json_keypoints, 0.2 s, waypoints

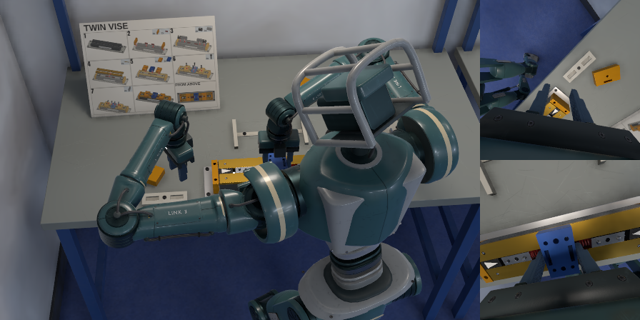R 328 37 70, 0 0 -100, -34 -94 0, 56. L 332 330 178, 0 -1 -100, 98 19 0, 39. Base. Camera -687 597 1409, 60 -26 -75, -41 -91 -1
{"right": {"points": [328.0, 36.8, 190.1, 340.9, 72.3, 70.0, 314.9, 1.1, 70.1]}, "left": {"points": [332.0, 331.0, 298.3, 361.4, 335.6, 178.4, 303.5, 324.5, 178.2]}, "base": [0.0, 0.0, 0.000]}

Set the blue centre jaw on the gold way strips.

{"right": {"points": [328.0, 36.9, 188.7, 339.0, 67.3, 68.6, 316.6, 6.1, 68.7]}, "left": {"points": [331.8, 331.1, 298.6, 361.3, 335.7, 178.7, 303.4, 324.6, 178.5]}, "base": [0.1, 0.0, 0.000]}
